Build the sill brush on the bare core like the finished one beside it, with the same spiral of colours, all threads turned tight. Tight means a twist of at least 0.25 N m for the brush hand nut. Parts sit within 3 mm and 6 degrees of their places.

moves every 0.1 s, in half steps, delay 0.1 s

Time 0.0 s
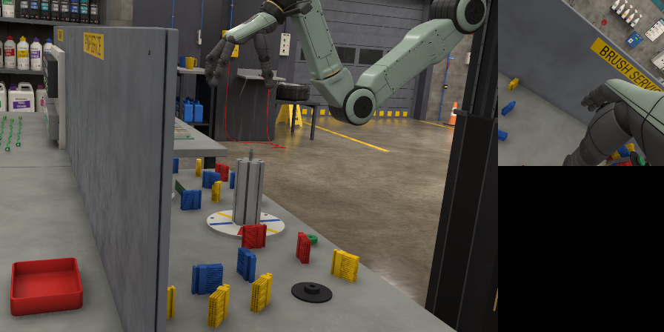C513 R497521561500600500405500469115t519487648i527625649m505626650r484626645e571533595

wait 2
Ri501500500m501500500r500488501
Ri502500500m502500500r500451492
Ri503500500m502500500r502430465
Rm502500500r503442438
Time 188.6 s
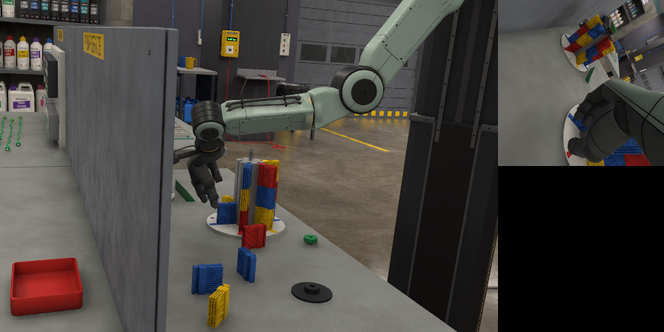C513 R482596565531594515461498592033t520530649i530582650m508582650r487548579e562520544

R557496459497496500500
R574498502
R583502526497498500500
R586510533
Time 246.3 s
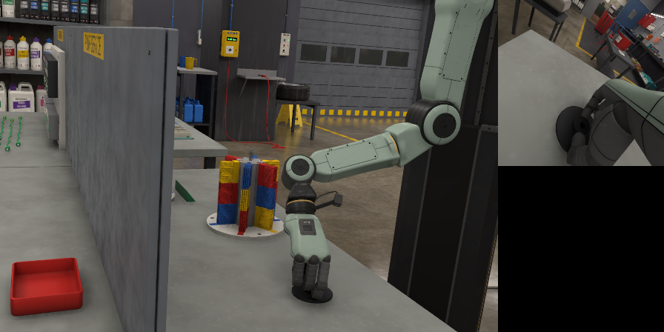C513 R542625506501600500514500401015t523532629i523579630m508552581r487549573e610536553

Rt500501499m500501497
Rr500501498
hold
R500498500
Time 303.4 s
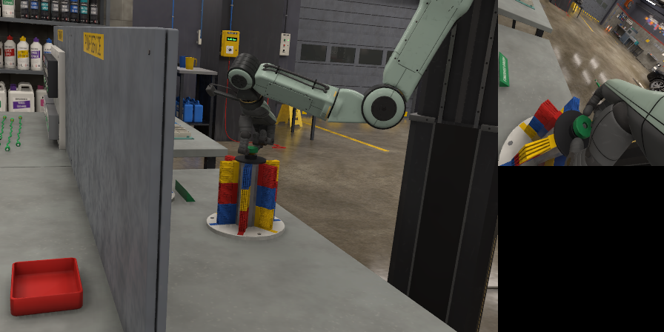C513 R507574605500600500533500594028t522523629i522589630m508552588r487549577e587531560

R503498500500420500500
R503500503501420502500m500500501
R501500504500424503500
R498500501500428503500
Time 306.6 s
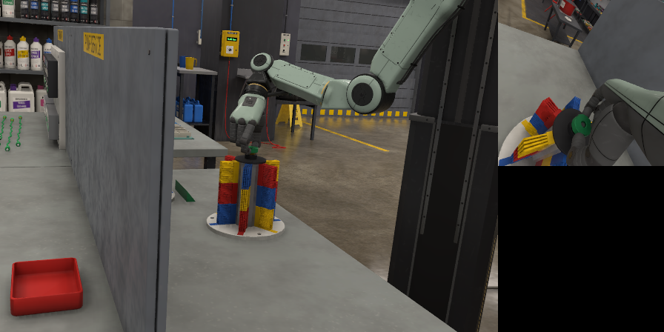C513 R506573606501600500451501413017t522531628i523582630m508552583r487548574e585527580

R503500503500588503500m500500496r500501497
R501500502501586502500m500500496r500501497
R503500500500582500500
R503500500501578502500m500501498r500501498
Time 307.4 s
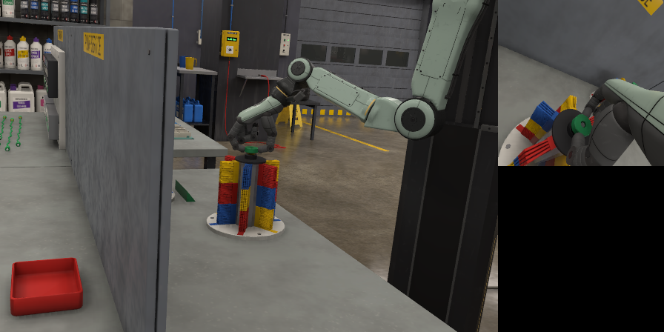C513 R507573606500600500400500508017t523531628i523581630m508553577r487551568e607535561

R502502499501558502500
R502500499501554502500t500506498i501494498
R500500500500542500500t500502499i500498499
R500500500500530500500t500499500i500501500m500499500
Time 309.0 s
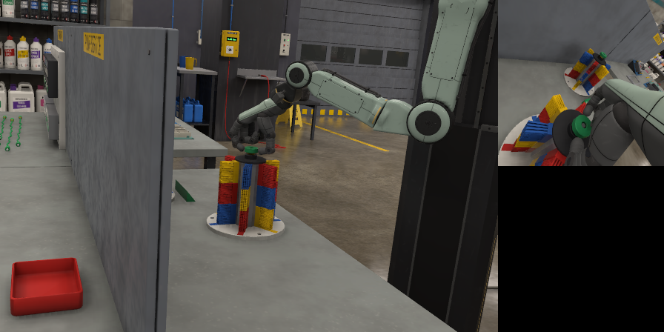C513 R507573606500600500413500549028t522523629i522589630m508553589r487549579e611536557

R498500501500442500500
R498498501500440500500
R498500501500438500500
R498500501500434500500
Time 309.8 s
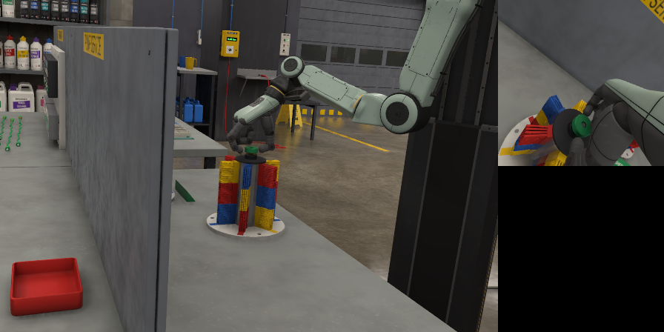C513 R506574606500600501413500451028t522524629i522588630m508553589r487549580e595532572

R500498497499478498500t500510500i501490500
R500500500499492498500t500510500i500495500
Rt500498499i500499498
R502500499t501501498i501496497m500500497r500500497
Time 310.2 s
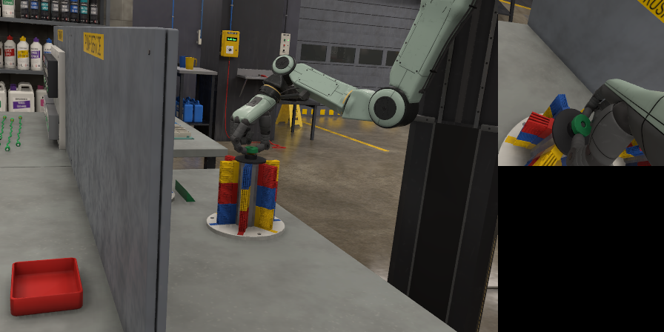C513 R506573606500600500421500438018t522531630i523582631m508553589r487549580e592531575

Rt501504497i502491496m500500496r500500496
R500500500500506500500t501507497i502490496
R503500500500526500500t501512496i502487494m500500496r500500497
R503498500500550500500m500500496r500500497
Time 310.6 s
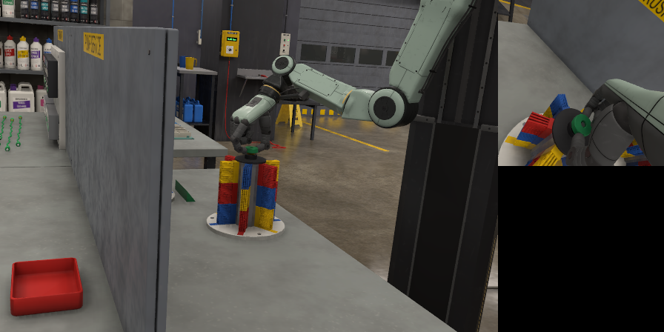C513 R506574606500600500419500442017t523530628i523581630m508553585r487549576e594532573

R503498500500564500500t501515496i502484495m500500496r500500497
R503498500501568502500m500500496r500500497
R503498500501566502500i503484494m500500496r500501497
R503500500501564502500m500500497r500501497
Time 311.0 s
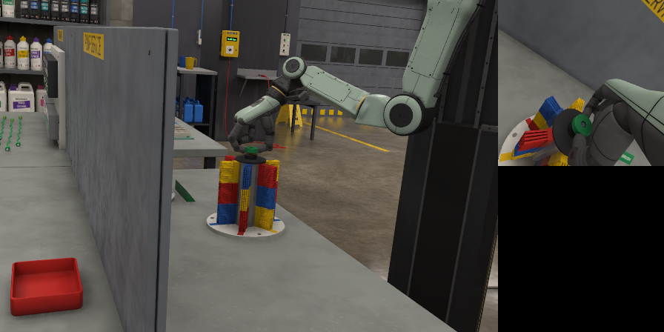C513 R507573606500600500401500485016t520531628i523580630m508553580r487549572e604535564

R503500500501560502500t505514494m500501497r500501497
R503500500501558502500
R501500502500556500500t506514495r500501498
R502500499500554500500
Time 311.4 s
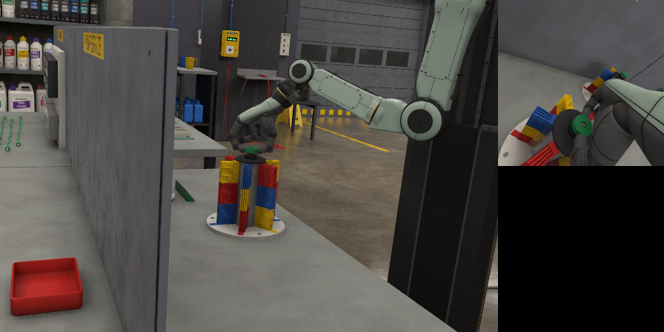C513 R507574606500600500403500525016t519532628i524580630m508554576r487550569e609536559

R502498499503552500500
R502500499502550499500
R499500498500540500500
R499500498500528500500
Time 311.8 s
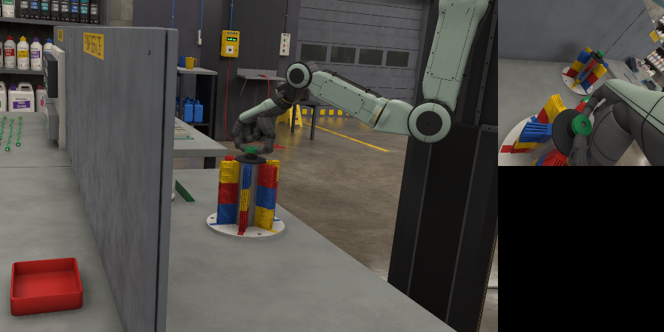C513 R507574606500600500420500560017t519531628i524580630m508554576r487551568e611536557

R500500500500516500500
Rt508514494r499501500
hold
hold
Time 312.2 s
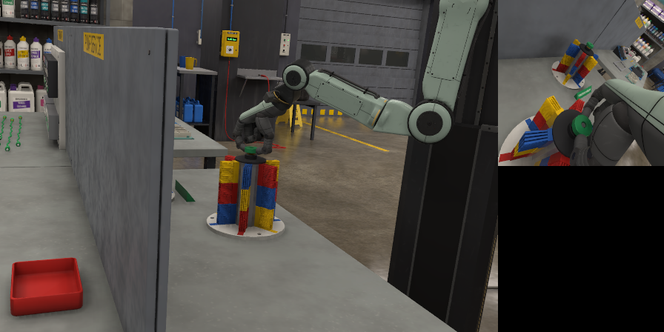C513 R507574606500600500428500569016t518532628i524580630m508554576r487551567e610536557

R500500500500518500500
R500500500500534500500
R499500498500542500500
R499500498500546500500
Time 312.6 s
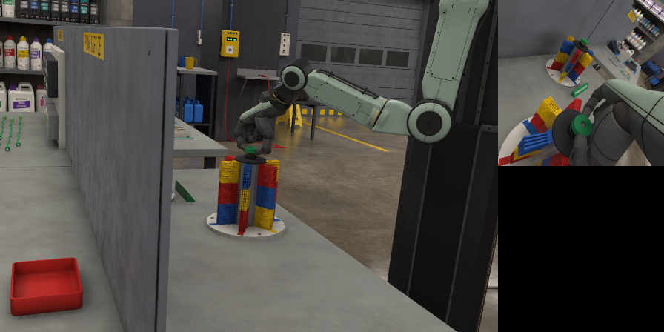C513 R508574606499600500439500579017t519532628i524580630m508554576r486552568e609536557

R500498500502540499500
R500498500500528497500t509515495
R500500500499516498500
hold
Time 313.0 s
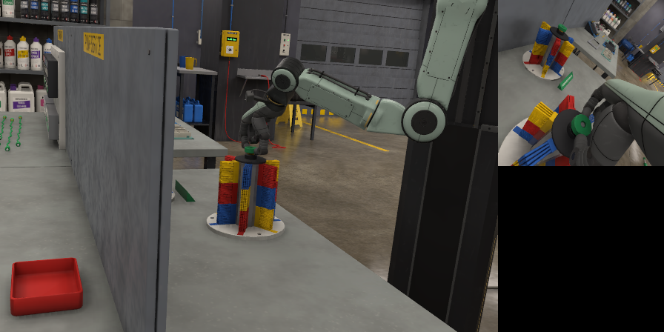C513 R508574606500600500460500592016t519531629i524580630m508554576r486552568e605535557

hold
Rt508515494i501486494
Rt507511496i501489496
Rt502504499i500496499
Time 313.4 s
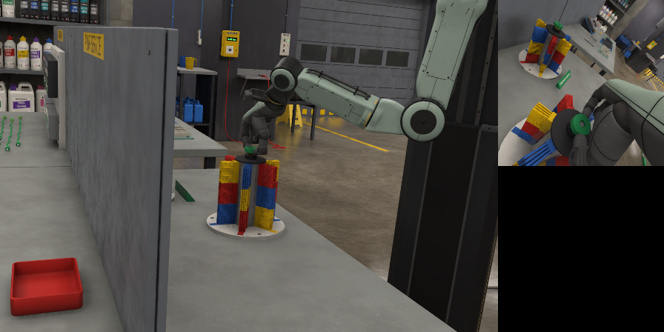C513 R508574606500600500461500592016t520531629i523580630m508554576r486552568e605535557

Rt500499500i501500500
Ri501500500
Rt501499500i501500500
R496500498t502499500
Rt502496500i500502499
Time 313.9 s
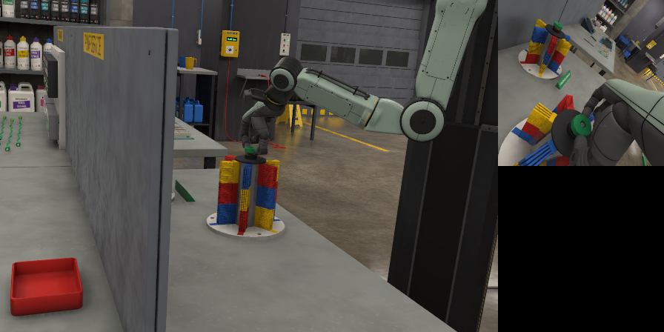C513 R508573606500600500462500592019t518530629i524582631m508554576r486552568e605535557

R496500498500500500500
Ri500502499
Rt501500500i499502500m500499502r500499502
R503496500t502499500i499503501m500499506r500498506
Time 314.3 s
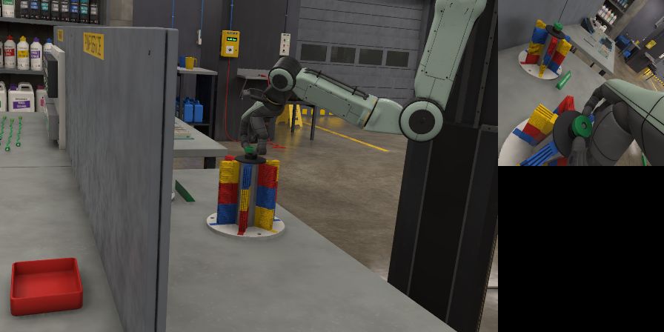C513 R507573606500600500462500592024t520526629i524584630m508554577r486552568e604535558

R503478500t501496500i498506501m500498509r501497508
R506458498t500495501i498505502m500499509r501498508
R530448486t500497501m499500507r500499506
R557448472
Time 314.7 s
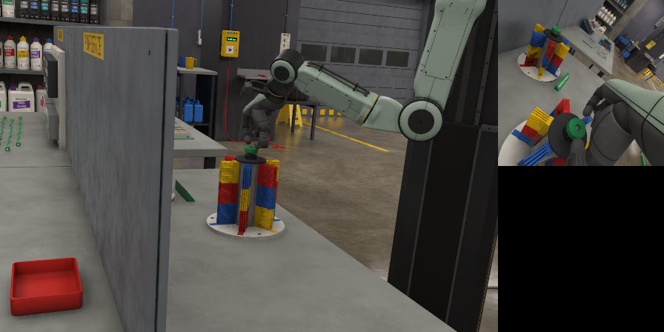C513 R510566604499600500462500592030t521522630i522590632m508552587r487548578e606535557

R578458463r500500502
R585470459m500500501
R582478462
R573482466
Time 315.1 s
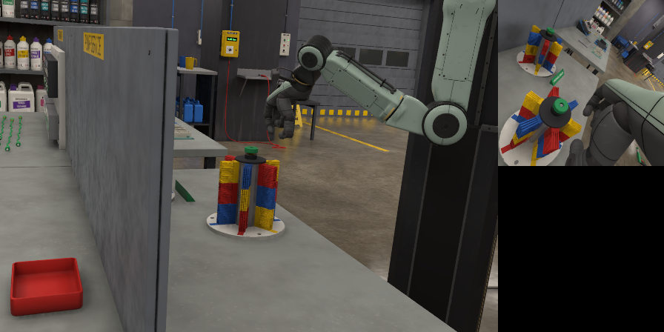C513 R528558596499600500462499592030t521522630i521590632m508552589r487548580e621536553

R557488472
R540494480
R522498490
hold
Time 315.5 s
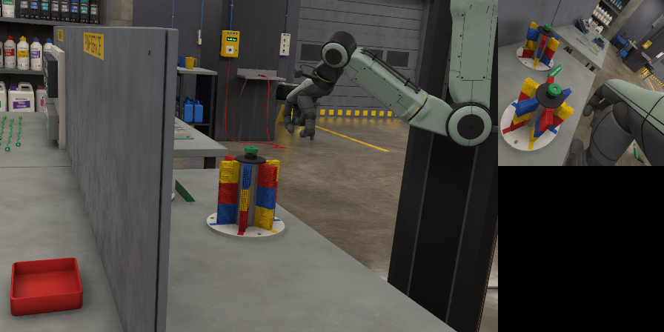C513 R537556592499600500462499592030t521522630i521590632m508552589r487548580e630535552

hold
hold
hold
hold
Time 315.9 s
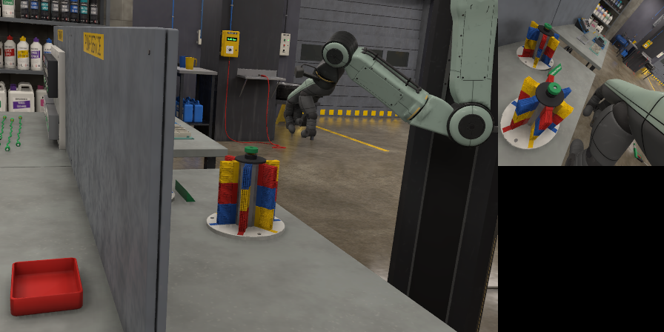C513 R537556592500600500462500592030t521522630i521590632m508552589r487548580e630535552

hold
hold
hold
hold
hold
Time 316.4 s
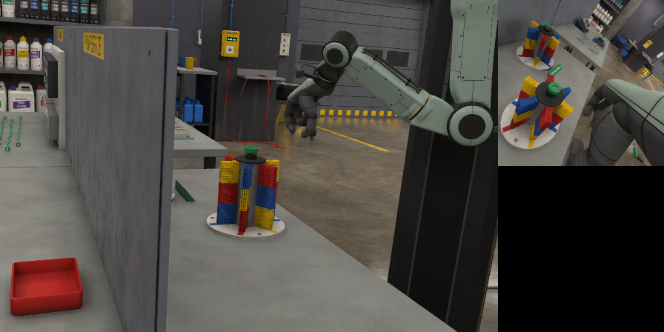C513 R537556592500600500462500592030t521522630i521590632m508552589r487548580e630535552

hold
hold
hold
hold
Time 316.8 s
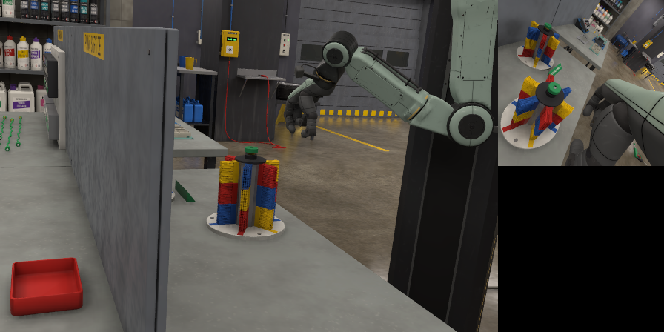C513 R537556592500600500462500592030t521522630i521590632m508552589r487548580e630535552

done
